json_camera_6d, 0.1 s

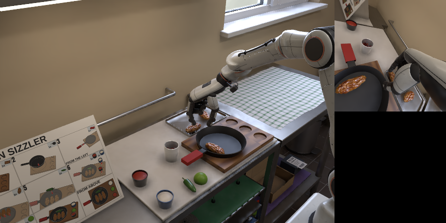R 144 43 1319, 2 87 49, -98 -7 17, 24, tips 22 35 177, 22 99 178, 9 61 105, -14 57 94, -30 56 84. Base. Camera 798, 0 -87 -50
{"arm": {"position": [0.144, 0.043, 1.319], "rotation": [-0.188, 0.481, -0.856, -0.982, -0.072, 0.175], "gripper": 0.024, "thumb": [0.022, 0.035, 0.177], "index": [0.022, 0.099, 0.178], "middle": [0.009, 0.061, 0.105], "ring": [-0.014, 0.057, 0.094], "little": [-0.030, 0.056, 0.084]}, "base": [0.000, 0.000, 0.000]}

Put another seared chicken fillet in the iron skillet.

{"arm": {"position": [0.135, 0.034, 1.337], "rotation": [-0.339, 0.474, -0.812, -0.940, -0.148, 0.306], "gripper": 0.024, "thumb": [0.022, 0.035, 0.177], "index": [0.022, 0.098, 0.178], "middle": [0.009, 0.062, 0.105], "ring": [-0.014, 0.057, 0.094], "little": [-0.030, 0.056, 0.084]}, "base": [0.000, 0.000, 0.000]}
